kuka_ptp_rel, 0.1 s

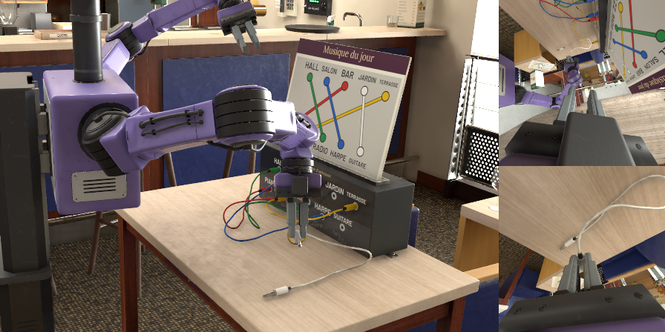R joints 123 51 51 115 60 112 -53, 433 -290 122, -10 -36 -93, 96 -29 1, 13. L joints 130 59 83 95 120 89 -90, 475 149 461, 11 -77 -62, 94 -13 33, 24. Torso joints 731. Base. Camera -89 -1396 644, 33 90 -30, 94 -34 3

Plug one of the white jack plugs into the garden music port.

R: PTP_REL {A1 0.11, A2 -1.85, A3 0.82, A4 1.15, A5 -0.54, A6 -2.18, A7 -4.74}
R: GRIP(0.0)
